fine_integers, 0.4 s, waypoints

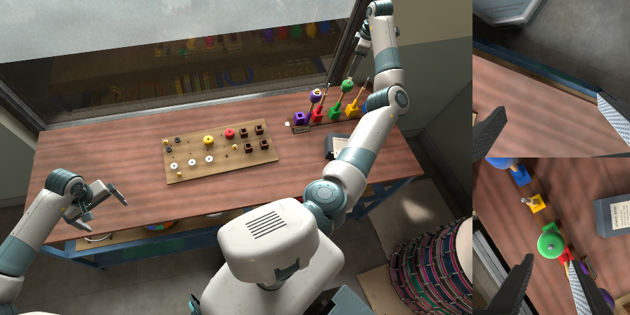R 388 -884 328, 0 0 -100, -37 93 0, 50. L 570 233 253, 0 0 -100, 0 100 0, 128. Base. Camera 42 91 1176, 37 -32 -87, -67 -74 -1
38794,-88430,32778,-5928,30829,-7,4983,57013,23348,25279,3,-31395,-41,12800,0,0,0

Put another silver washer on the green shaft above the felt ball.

42416,-85672,40597,-13469,28394,53,4983,56994,23346,25294,3,-31394,-15,12800,7,5,4
